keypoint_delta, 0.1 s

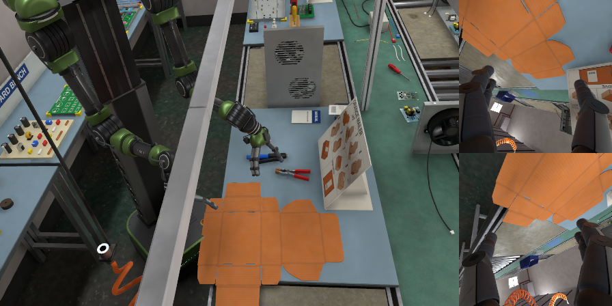R -233 1123 849, 52 81 -26, 71 -24 66, 126, tips 0 -74 146, 12 73 147, -12 73 147. L 30 1122 1090, 22 81 -54, 71 24 66, 126, tips 0 74 145, 12 -73 147, -12 -73 147. Base. Camera 1342, -8 69 72, 99 11 0

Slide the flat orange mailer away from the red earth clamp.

R501500501t500500500i500500500m500500500 L501500502500501499500500499t500500500i500500500m500500500 B502491508
